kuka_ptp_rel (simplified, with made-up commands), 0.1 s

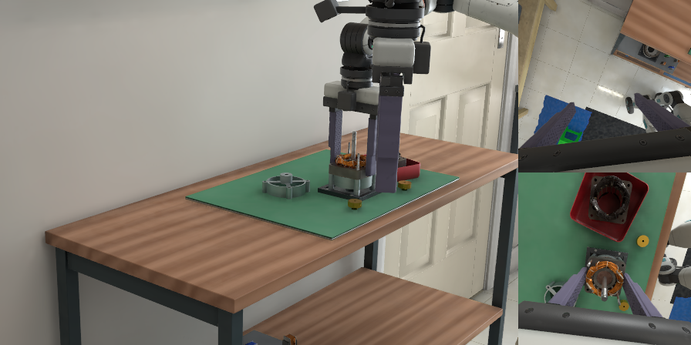R joints 109 40 -117 103 -79 73 -2, 460 -196 863, 0 0 -100, -86 51 0, 75. L joints -17 120 23 94 119 -92 15, 408 447 1045, 0 0 -100, 0 -100 0, 128. Torso joints 308. Base. Camera 432 1514 1343, 12 -95 -28, -99 -13 2

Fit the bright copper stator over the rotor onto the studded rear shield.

R: GRIP(87.8)
